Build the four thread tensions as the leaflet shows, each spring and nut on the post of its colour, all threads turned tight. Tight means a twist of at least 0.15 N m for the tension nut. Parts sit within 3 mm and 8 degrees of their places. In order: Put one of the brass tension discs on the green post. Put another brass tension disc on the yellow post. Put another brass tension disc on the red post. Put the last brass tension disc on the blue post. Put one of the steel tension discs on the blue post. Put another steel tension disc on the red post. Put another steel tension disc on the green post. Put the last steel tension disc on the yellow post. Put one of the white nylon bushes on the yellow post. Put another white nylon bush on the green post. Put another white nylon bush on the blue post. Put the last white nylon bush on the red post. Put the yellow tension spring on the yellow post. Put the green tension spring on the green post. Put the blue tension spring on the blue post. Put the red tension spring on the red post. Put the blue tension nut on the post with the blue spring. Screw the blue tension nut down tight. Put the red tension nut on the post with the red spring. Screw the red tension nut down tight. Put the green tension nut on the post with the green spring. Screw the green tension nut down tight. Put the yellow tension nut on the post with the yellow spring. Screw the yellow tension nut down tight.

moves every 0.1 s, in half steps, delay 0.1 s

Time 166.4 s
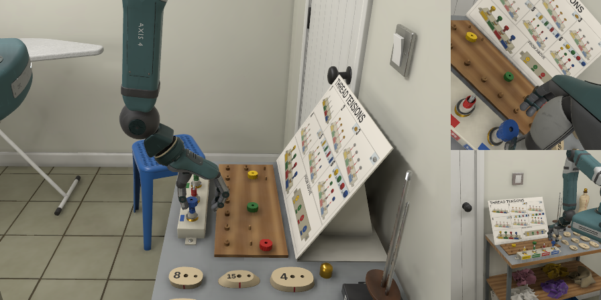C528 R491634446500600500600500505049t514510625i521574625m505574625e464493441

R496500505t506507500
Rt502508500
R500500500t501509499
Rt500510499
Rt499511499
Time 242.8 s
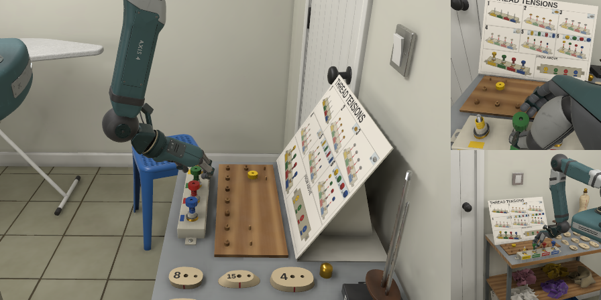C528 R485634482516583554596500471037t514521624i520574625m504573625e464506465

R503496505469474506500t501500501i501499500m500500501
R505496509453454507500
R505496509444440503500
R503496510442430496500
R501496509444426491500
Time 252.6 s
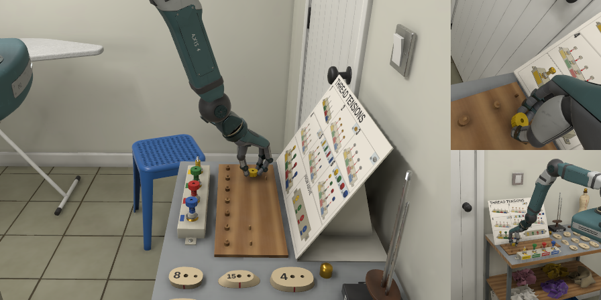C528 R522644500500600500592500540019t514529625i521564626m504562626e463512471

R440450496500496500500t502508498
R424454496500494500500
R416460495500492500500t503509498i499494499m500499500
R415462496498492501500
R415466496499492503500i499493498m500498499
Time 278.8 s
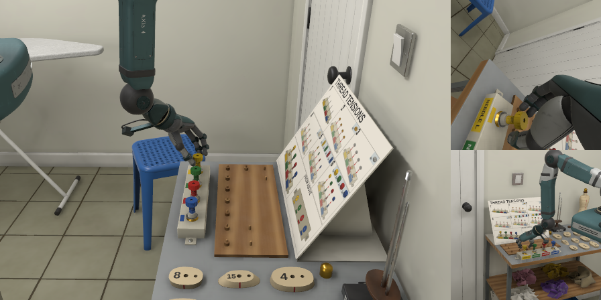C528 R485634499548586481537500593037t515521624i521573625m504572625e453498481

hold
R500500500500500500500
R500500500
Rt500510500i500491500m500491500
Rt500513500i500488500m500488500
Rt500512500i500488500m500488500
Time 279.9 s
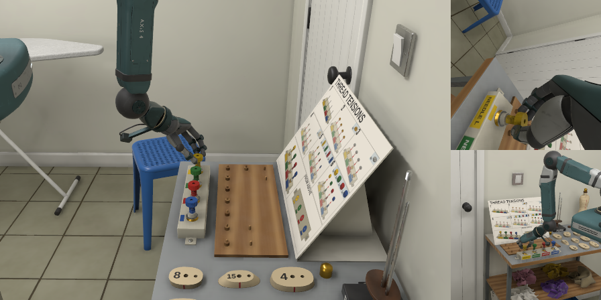C528 R484634499553583482532500595018t516532623i522565625m504565625e453500483

R502498499503506505500t502519493i499485495
R504496500508518518500
R507496500514532531500t502521492i499484495m501492497
R511496498521548541500t503525490i499482494m501491497
R510494497527558542500t504528488i498481492m501490496
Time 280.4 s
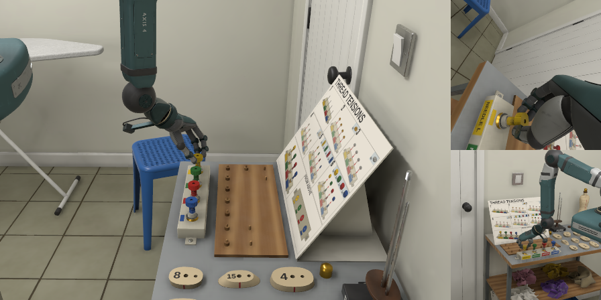C528 R485634500536592481548500588017t514532623i522564625m504564624e453497481

R509494495531562537500t506530487i498480492
R509496495532564532500t508530487
R507496492537564527500t510530487
R506496490538564522500
R503498489541564518500t514529488
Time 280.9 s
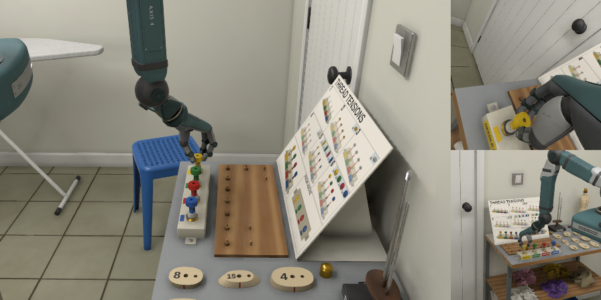C528 R485634500499600503588499547015t507533622i523562624m505563624e454494477

R503498489545562513500
R500500488549562509500t517529487m500489496
R498502489551556505500
R497502490547546501500
R498502492536532498500t519528488i496480491
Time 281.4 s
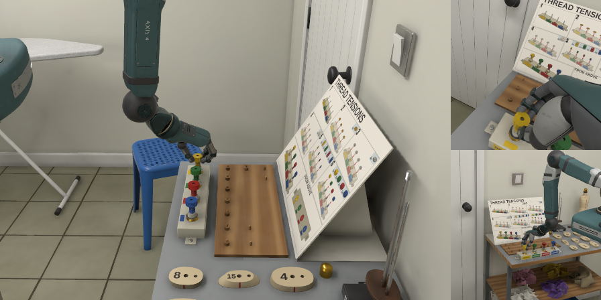C528 R485634499503589546600500494013t506535622i524563625m504563624e458499475

R500502496519516496500
Rt520527488i497477490
hold
Rt519527488m500493498
Rt511517494i499485495m500497499
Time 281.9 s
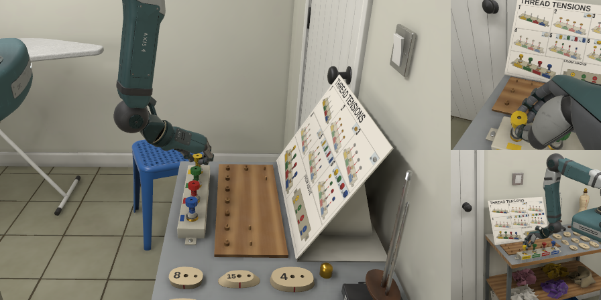C528 R485634498509583555599500484013t511535622i522565625m504559623e459505475

Rt501503499i499497499m500501500
Rt499498500i499502500m500503500
Rt500496500i499504500m500505500
R502500503500500500500t502491501i499507500m500509501
R502500503t505485502i500511500m500515502
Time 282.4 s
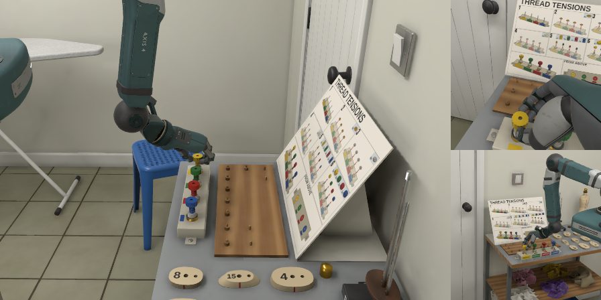C528 R485634498509583556599500484020t508531622i521569626m504564623e459504475

Rt506485502i500506500m500513502
Rt504492501m500506501
Rt502498500
Rt501501500i500499500m500498500
R500494500
R500480500
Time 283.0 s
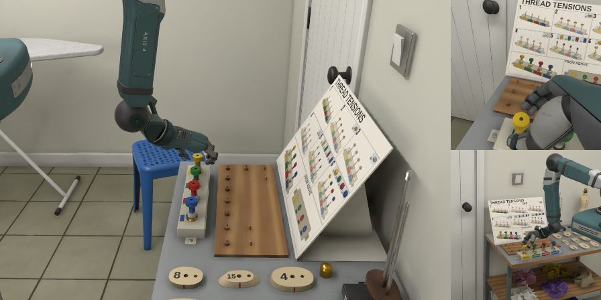C528 R485634499509583556599500484044t514517624i521576626m504576625e459504475

R500466500497496499500
R496452500489490497500
R493446504482482497500
R491450505477478497500
R490460506475476496500
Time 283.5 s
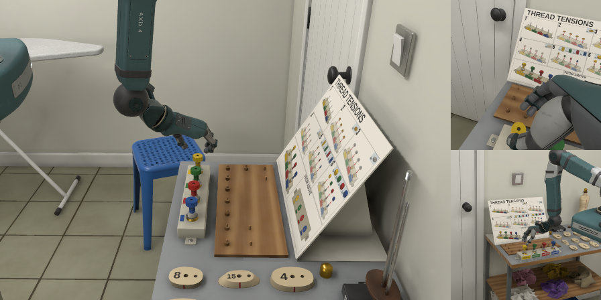C528 R484624499507586550600497491043t515518624i521576626m504575625e455493474

R490466506476474495500
R491468508476474495500
R491470508477474497500
R490472506477474497500
R490474506477472497500
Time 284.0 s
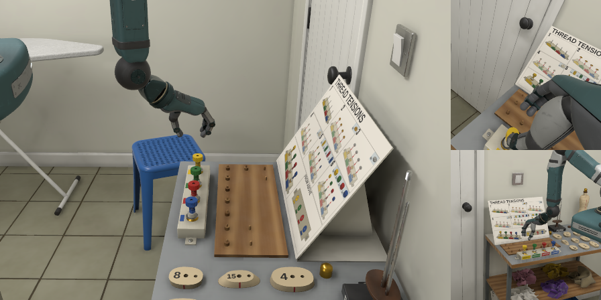C528 R482615499501595531599494516043t515518624i521576626m504575625e448480472

R492474507477472497500
R492476507479472496500
R490478506479472496500
R490480506479472496500
R491484505484476496500
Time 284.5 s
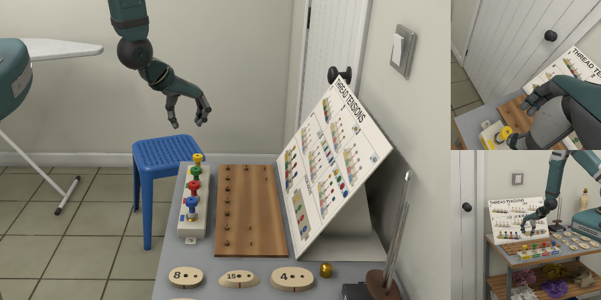C528 R479609500499600510591497542043t515518624i521576626m504575625e441471470

R493492504489484497500
R495498503493490500500
hold
hold
hold
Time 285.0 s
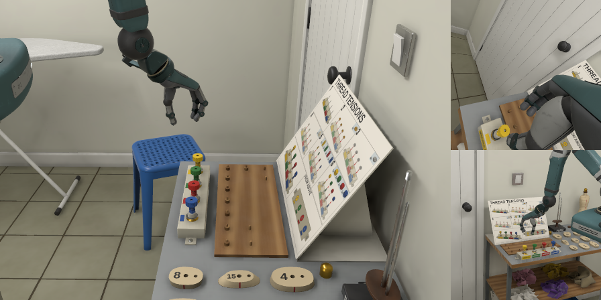C528 R478607500500600500584500555043t515518624i521576626m504575625e438468470

hold
hold
hold
hold
hold
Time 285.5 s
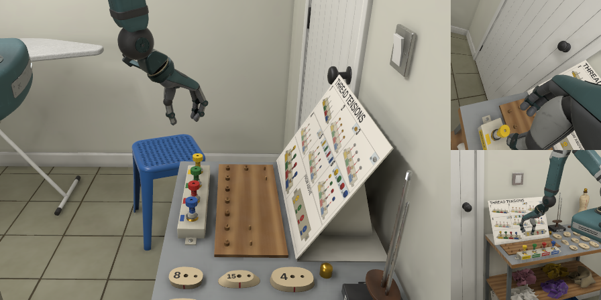C528 R478607500500600500584500554043t515518624i521576626m504575625e438468470

hold
hold
hold
hold
hold
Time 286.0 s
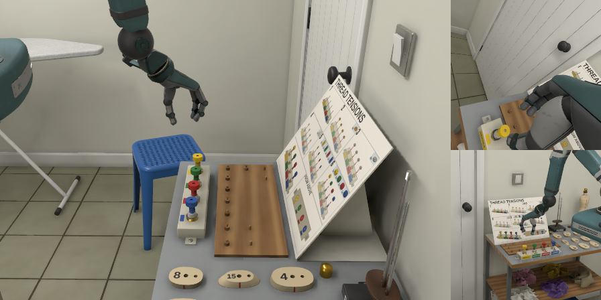C528 R478607500500600500584500554043t515518624i521576626m504575625e438468470

done
